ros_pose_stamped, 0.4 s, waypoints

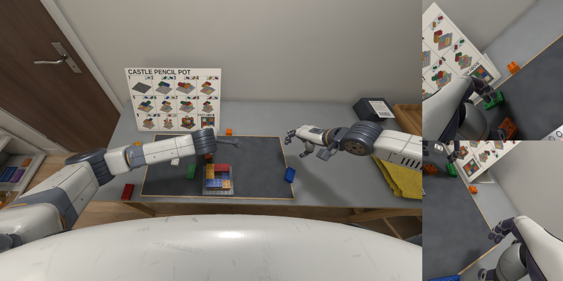R 426 -336 142, 0 0 -100, 87 49 0, 55, tips 14 12 125, 24 81 126, 6 82 125, -10 40 66, -22 39 59. L 474 -11 94, 0 0 -100, -99 11 0, 55, tips 14 -12 124, 24 -81 125, 6 -81 125, -10 -40 64, -21 -39 59. Base. Head -1 58. Camera 120 -1 696, 53 -1 -85, -2 -100 0
right_pose: {position: {x: 0.4260, y: -0.3362, z: 0.1419}, orientation: {x: -0.504, y: -0.864, z: 0.002, w: 0.001}}
right_gripper: {position: 0.0546}
right_thumb: {thumb_x: 0.0144, thumb_y: 0.0118, thumb_z: 0.1248}
right_index: {index_x: 0.0237, index_y: 0.0813, index_z: 0.1256}
right_middle: {middle_x: 0.0064, middle_y: 0.0815, middle_z: 0.1254}
right_ring: {ring_x: -0.0097, ring_y: 0.0398, ring_z: 0.0656}
right_little: {little_x: -0.0217, little_y: 0.0391, little_z: 0.0593}
left_pose: {position: {x: 0.4736, y: -0.0114, z: 0.0941}, orientation: {x: 0.668, y: -0.744, z: -0.001, w: 0.001}}
left_gripper: {position: 0.0546}
left_thumb: {thumb_x: 0.0145, thumb_y: -0.0116, thumb_z: 0.1241}
left_index: {index_x: 0.0240, index_y: -0.0813, index_z: 0.1255}
left_middle: {middle_x: 0.0065, middle_y: -0.0810, middle_z: 0.1255}
left_ring: {ring_x: -0.0099, ring_y: -0.0399, ring_z: 0.0645}
left_little: {little_x: -0.0212, little_y: -0.0386, little_z: 0.0591}
base: {forward: 0.0000, left: 0.0000, turn_left: 0.000}
head: {pan: -0.020, tilt: 1.010}

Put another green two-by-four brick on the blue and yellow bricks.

right_pose: {position: {x: 0.4255, y: -0.3366, z: 0.1418}, orientation: {x: -0.504, y: -0.864, z: 0.002, w: 0.001}}
right_gripper: {position: 0.0548}
right_thumb: {thumb_x: 0.0145, thumb_y: 0.0114, thumb_z: 0.1248}
right_index: {index_x: 0.0237, index_y: 0.0817, index_z: 0.1256}
right_middle: {middle_x: 0.0057, middle_y: 0.0814, middle_z: 0.1255}
right_little: {little_x: -0.0216, little_y: 0.0391, little_z: 0.0595}
left_pose: {position: {x: 0.5433, y: 0.0188, z: 0.0664}, orientation: {x: 0.632, y: -0.775, z: -0.001, w: -0.002}}
left_gripper: {position: 0.0548}
left_thumb: {thumb_x: 0.0146, thumb_y: -0.0109, thumb_z: 0.1240}
left_index: {index_x: 0.0240, index_y: -0.0812, index_z: 0.1255}
left_middle: {middle_x: 0.0065, middle_y: -0.0811, middle_z: 0.1255}
left_ring: {ring_x: -0.0099, ring_y: -0.0399, ring_z: 0.0653}
left_little: {little_x: -0.0208, little_y: -0.0387, little_z: 0.0592}
